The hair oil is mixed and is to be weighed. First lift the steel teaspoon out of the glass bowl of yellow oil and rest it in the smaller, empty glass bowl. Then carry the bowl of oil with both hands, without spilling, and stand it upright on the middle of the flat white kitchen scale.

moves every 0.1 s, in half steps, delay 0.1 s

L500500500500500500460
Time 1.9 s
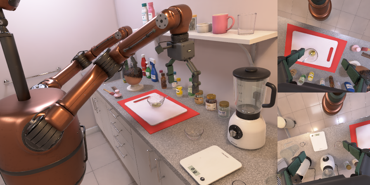C523 R535578440500600500455500589138e461551471 L476601591500600500455500589138e395573598

L507504498501502498460
L519512497502504494460e496490499
L539526494502510486460e491488502
L560538491504516478460e487488503
L575548489504522470460e490506508
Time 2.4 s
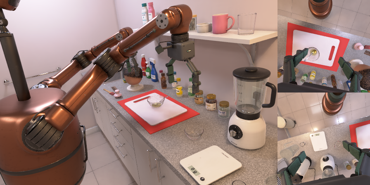C523 R535578440500600500455500589138e461551471 L481605590506600501459502591110e394572598

L582552488505526464460e490528514
L582554488506528460460
R498498499e500500500 L580552488507530458460e488560522
L576550487507530458460e484564523
L576550487507530458460
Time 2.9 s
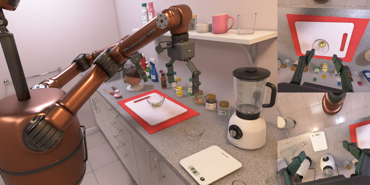C523 R535578440500600500455500589138e461551471 L498616588531595501479506598065e393580601

L573552488507528458500
L573552488505528458500
L571556488505530458500
L573562488505530458500
L571568488506528460500
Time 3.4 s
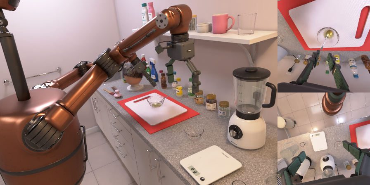C523 R535578440500600500455500589138e461551471 L513627586556582496501504600034e390593604

L570572487505526464500
L554566490505520472500
L539554494503512480500
L522536495
hold
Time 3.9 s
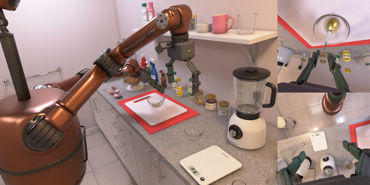C523 R535578440500600500455500589138e461551471 L524640584569571490515500599034e390606604

hold
hold
hold
L504508499
L507516498
L513530497
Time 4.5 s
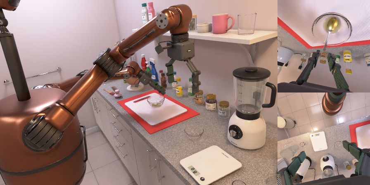C523 R535578440500600500455500589138e461551471 L525641584570571490515500599034e391607603

L516538496
L515540498500498500500
L513536497
L509526498
L507516498500500500466
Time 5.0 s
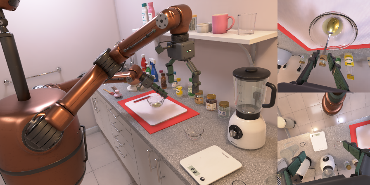C523 R535578440500600500455500589138e461551471 L528649583570571490514500599034e393611601

hold
hold
L500498500
hold
hold
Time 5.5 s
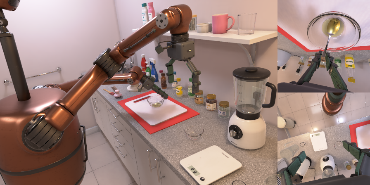C523 R535578440500600500455500589138e461551471 L529650583570571490514500599013e394612601

hold
hold
hold
hold
hold
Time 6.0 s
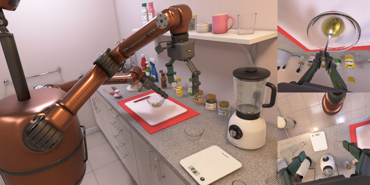C523 R535578440500600500455500589138e461551471 L529650583570571490514500599012e394612601

L499498498
hold
hold
L500498500
hold
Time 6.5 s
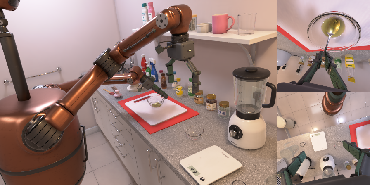C523 R535578440500600500455500589138e461551471 L529650583570571490514500599011e394612601

hold
hold
L500492500501500498500e495492503
L500484500499500496500
L498472499499500489500
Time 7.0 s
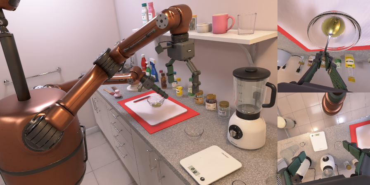C523 R535578440500600500455500589138e461551471 L529650583570570490514500599011e393611601

L494464500498500485500
L491454502496500476500
L489444503496500470500
L485440502495500465500
L485436502495500465500
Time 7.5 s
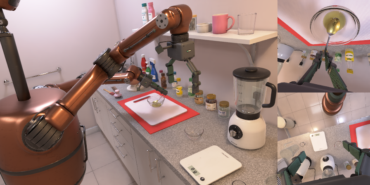C523 R535578440500600500455500589138e461551471 L528641583580559489514500599011e386613605

L489438501495500472500
L498442499497502481500
L502454499
L506466500
L504480499501500498500
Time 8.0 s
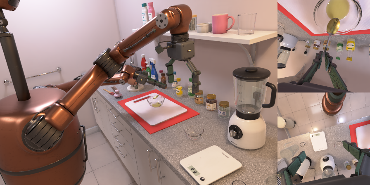C523 R535578440500600500455500589138e461551471 L526630584588546487515500599011e381614607

hold
hold
hold
L506500493501500504500
L514502487501500511500
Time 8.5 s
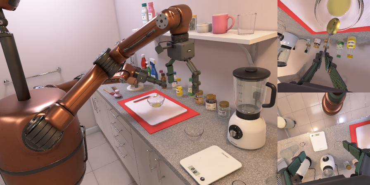C523 R535578440500600500455500589138e461551471 L527628584588546487514500599011e382614606

L527502474503500521500
L537506460504500532500
L550508437506502539500e606434451
L558510414508502541500
L560510392506504531500
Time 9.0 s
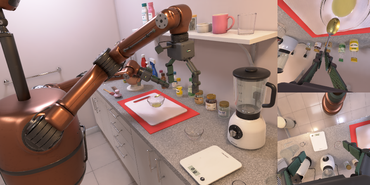C523 R535578440500600500455500589138e461551471 L534629576578561487515501599012e398605599

L556512374504504518500
L554514367503506505500
L552514365500506500500
L552512365501508498500e568504431
L553508363501508498500e567498425
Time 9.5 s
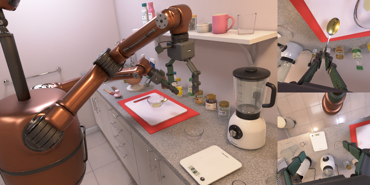C523 R535578440500600500455500589138e461551471 L546632550571569486519500598012e416603584

L553506363500508500500e568494416
L550500364500508500500e565492412
L550500364500506500500
L550498364501506498500
L553502363501506498500
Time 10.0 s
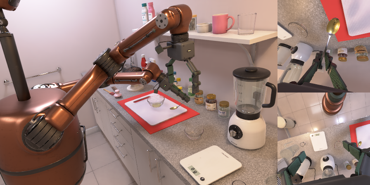C523 R535578440500600500455500589138e461551471 L557633522569570482525500597012e430602565

L552508365501508498500
L552514365
L549522370501506498500
L543524383501504498500
L536526402501504498500
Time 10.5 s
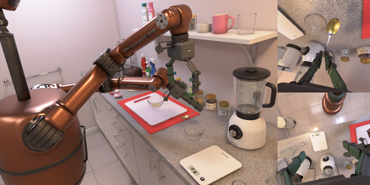C523 R535578440500600500455500589138e461551471 L568636494569570479529500596012e440601538

L527524429
L519518453
L510510476
hold
hold
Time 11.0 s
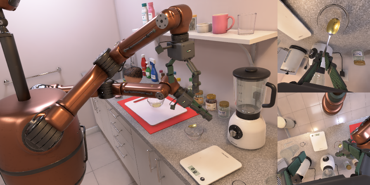C523 R535578440500600500455500589138e461551471 L573640481569569478531500595011e442601522

hold
hold
L499506502
L499516502
L498530499
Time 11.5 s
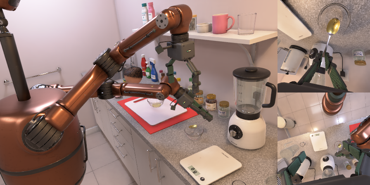C523 R535578440500600500455500589138e461551471 L573641481569569478531500595012e442602522

L498540499e499516502
L499544498
L498544499
L498538499
L498530499
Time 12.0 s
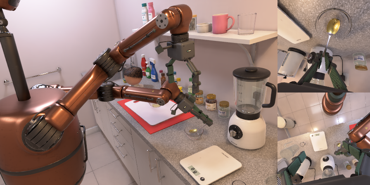C523 R535578440500600500455500589138e461551471 L573649481569569478531500595012e441606522

L498520499
L498514499
hold
L500502500500500500518
L500500500
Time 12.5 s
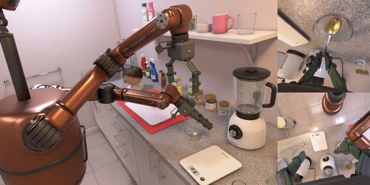C523 R535578440500600500455500589138e461551471 L573653481569569478531500595012e441607521

hold
hold
hold
hold
hold
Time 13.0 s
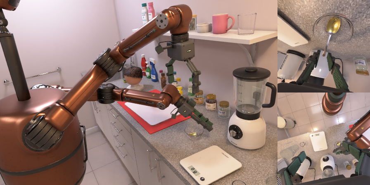C523 R535578440500600500455500589138e461551471 L573653481569569478531500595030e441607521

hold
hold
hold
R498500499500500500460 L493484502
R498500499500500500460 L486468507
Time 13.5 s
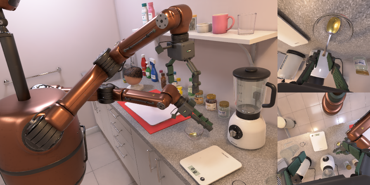C523 R535578440500600500455500589138e461551471 L573653481569569478531500595030e441607522

R498498499500500500460 L471446525498500499500
R499498502500500500460 L457436546496500501496
R499498502500500500460 L446446579494498500500e474494644
R499498502500500500460 L441466605492496500500e462504651
R498500499500500500460 L441486623492496500500
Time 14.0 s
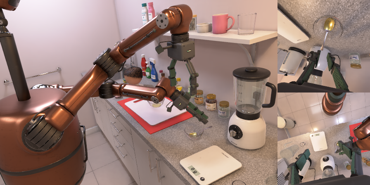C523 R535578440500600500455500589104e461551471 L566643489569568477530502596026e438606545

R498500499500500500460 L441494629492496500500
R498500499500500500460 L441496631490496499500
R498498499500500500460 L441498631490496499500
R500498500500500500460 L441498631489496501500e425516613
R500498500501500498463 L441498631489496501500e425508604
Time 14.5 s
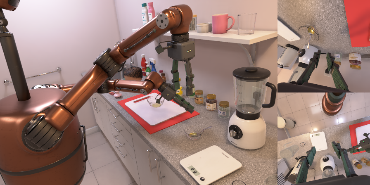C523 R535578440499600500455500589059e461551471 L554641516571566476526507596026e425611572

L443498632487496501500e421506597
L443500632487494501500e419506588
L443498632488494499500
R498500499 L441498631490494499500
L443498632490496499500
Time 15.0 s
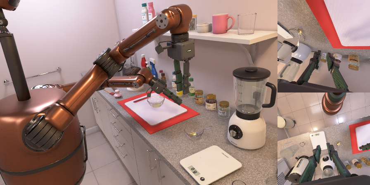C523 R535578440500600500455500589026e461551471 L542641543572564473522515596026e408612591

L443498630489496501500
L443496630490496499500
L443496630490494499500e423492550
L441498629490494499500e424488546
L443496630490494499500e430490539
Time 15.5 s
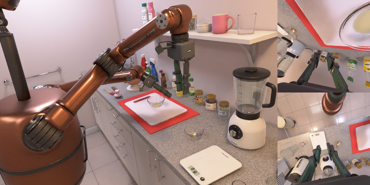C523 R535578440500600500455500589026e461551471 L530641571574561471519522596026e392612602

L441498629492496500500
L444500628492496500500
L444510618494496500500
L451518601494496500500
L464528567
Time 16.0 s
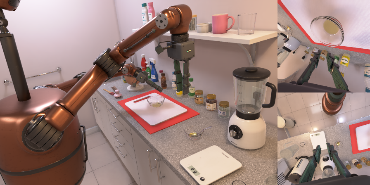C523 R535578440500600500455500589026e461551471 L519641597575559470516528595026e379612608

L478530538
L490524514
hold
hold
hold
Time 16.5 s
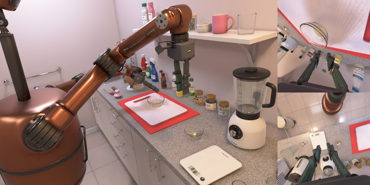C523 R535578440500600500455500589026e461551471 L515646604575559470515530594026e377614608

hold
hold
R500500494498502501500
R499498489494504500500
R499498481492506500500
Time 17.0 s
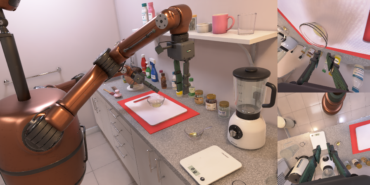C523 R535578439500600500455500589026e461552471 L515646604575559470515529594026e377614608

R500496475488508499500
R500496467486512498500
R500494461484514500500e510520501
R497494456480516499500e516526502
R496490451475518500500e518528501
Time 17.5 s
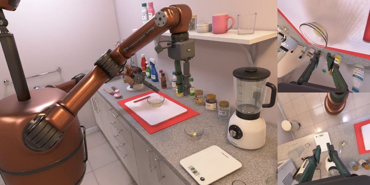C523 R535577433500600490462509592026e463554471 L515646604575559470515529594026e377614608

R495488447471522499500e516530502
R492484442469524498500e518532501
R489478439466526497500e520538501
R488474437464528497500e518538501
R483468438460530496500e520544501
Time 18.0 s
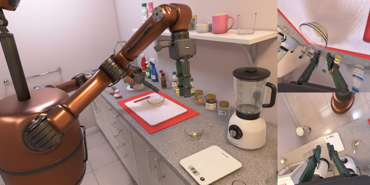C523 R534574422498595470478529593026e467561472 L515646604575559470515529594026e377614608

R481462439456532495500e518542501
R475458444454532494500e523550500
R472452449450534493500e523552500
R468444456446534492500e523558500
R466438466443536489500e521564499
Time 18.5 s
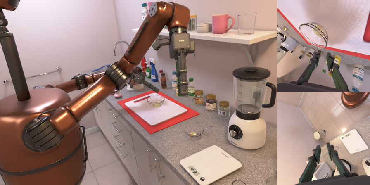C523 R530566410492581443500558582026e471571472 L515646604575559470515529594026e377614608

R461434477441536489500e519568499
R459430489437536488500e517570498
R456428501435534487500e520570495
R455428513435530487500e521578489
R459434522437526489500e524584481
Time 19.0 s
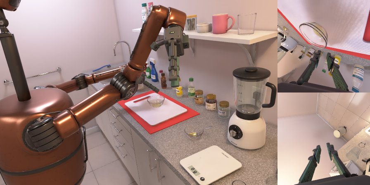C523 R521552407480551416524585547026e475585471 L515646604575559470515529594026e377614608

R466440526439520494500e528584472
R475450522445514504500e531586461
R487460517452506516500e538588444
R501470511456500532500e542594428
R517478507461494548500e545596408
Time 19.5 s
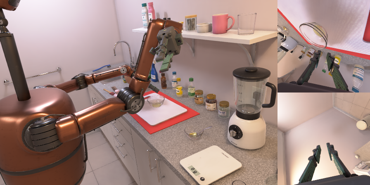C523 R516540411472515405526596508026e482603462 L515646604575559470515529594026e377614608

R530486506463492561500e543598393
R540492513462492573500e539596382
R548502523460496582500e531594376
R554514539452500589500e523592367
R555524558443510590500e514588355
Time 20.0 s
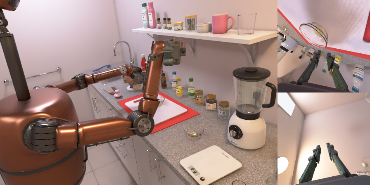C523 R523538414480476405479596481026e489623439 L515646604575559470515529594026e377614608

R541532573429522583500e505582340
R509526585414538558500e498566328
R456508598400548517500e493540324
R401490608392546471500e491512336
R363488619389534442500e492488357
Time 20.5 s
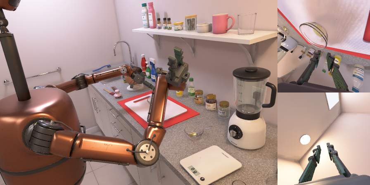C523 R525542431482423439436556448026e489635405 L515646604575559470515529594026e377614608

R351504626391524428500e493472378
R355530633391518428500e493462395
R371560636392516432500e491458409
R390592636392516438500e490456419
R409620635393518443500e492454430
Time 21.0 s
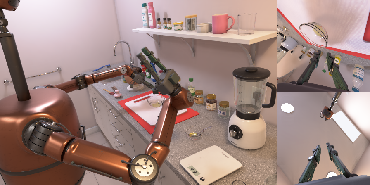C523 R497547458439421509447532422026e487629383 L515646604575559470515529594026e377614608

R430644632398522446500e494456445
R448662627406524448500e499458465
R462670620414522448500e506462487
R471672617425520447500e513466512
R479666619436516444500e523468539
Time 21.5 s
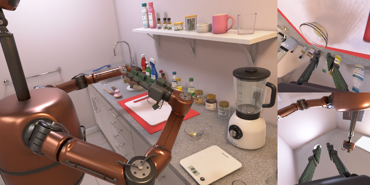C523 R484578484424471558440497420026e487622377 L515646604575559470515529594026e377614608

R482658622445510440500e530468566
R481650625455504436500e536466590
R480640629462498434500e537462609
R480632629465494431500e534458623
R483622626467492427500e529448632
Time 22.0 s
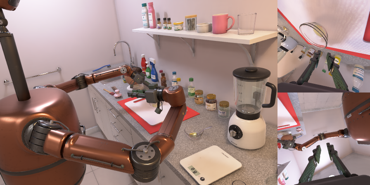C523 R480611510425524562435496424026e493617395 L515646604575559470515529594026e377614608

R489612621470490426500e521444634
R499602614472490426500e512438634
R508594603474490427500e505436630
R518582596476490425500e497432621
R527570586476490425500e490432617
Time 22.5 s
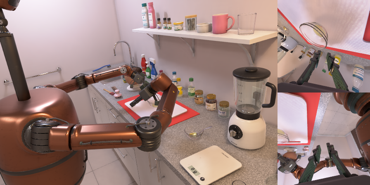C523 R479635533444568547444510418026e496606421 L515646604575559470515529594026e377614608

R537554580478492426500e483430613
R543540573480492428500e476432605
R551526567483494431500e473432596
R554514562484494434500e468434589
R556502556486494436500e466438582
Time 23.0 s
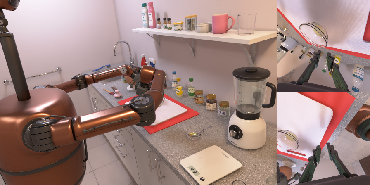C523 R487646548481593531459521411026e491593443 L515646604575559470515529594026e377614608

R554490554487494439500e463442577
R553480549489496441500e462448573
R550472546491496446500
R547466541492496450500
R542462536493498455500
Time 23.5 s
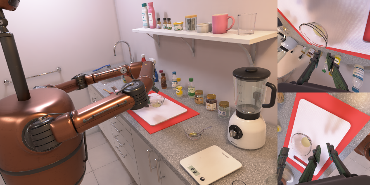C523 R498645557519596522473526408026e484583457 L515646604575559470515529594026e377614608

R539460533495498457500
R532462529495498464500
R527464524498498468500
R522470518498498475500
R517474515499498479500e485490519 Le500500500
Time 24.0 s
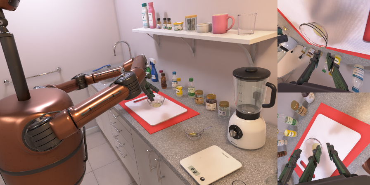C523 R506639563543588519482529406026e478576464 L515646604575559470515529594026e377614608

R511482511498498485500
R506486508
R505492503499500496500
R502496501
hold
